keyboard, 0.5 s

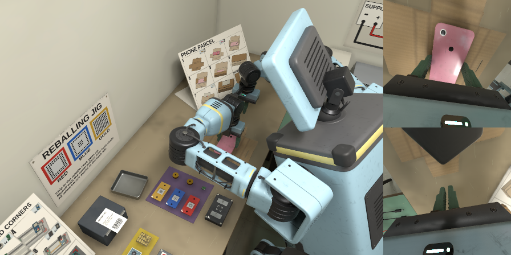R 235 938 1018, -1 100 0, -89 0 46, 7. L 160 986 869, 0 100 -1, 88 -1 -47, 71. Base. Camera 1017, 0 72 69, 100 0 0

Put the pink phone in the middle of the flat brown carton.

R> d1 r1 x7 L> a2 f9 s1 q1 x9
